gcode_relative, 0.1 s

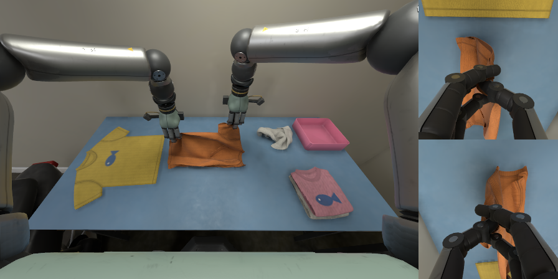R 594 -108 186, 0 0 -100, -100 1 0, 0, tips 0 5 139, 23 -8 140, 0 17 149, -23 -9 140. L 552 152 146, 1 0 -100, 100 0 1, 0, tips 0 -4 140, 23 7 140, 0 -16 149, -23 6 141. Base. Head 0 49. Camera 134 0 602, 66 0 -75, 0 -100 0

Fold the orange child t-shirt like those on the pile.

T1 G91 G1 X-8.2 Y0.1 Z12.6 A-0.1 B-0.2 C-0.1 S0.0
T2 G91 G1 X-5.7 Y0.1 Z9.4
